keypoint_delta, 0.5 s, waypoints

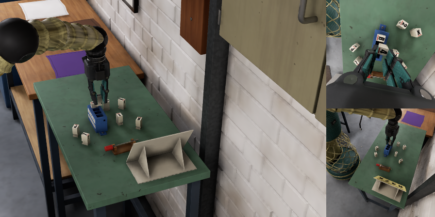R -213 1040 1675, 1 100 -1, 94 -1 35, 23. Camera 1166, 1 54 84, 100 -2 0

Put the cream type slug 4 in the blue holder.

R493514497520499507479500493
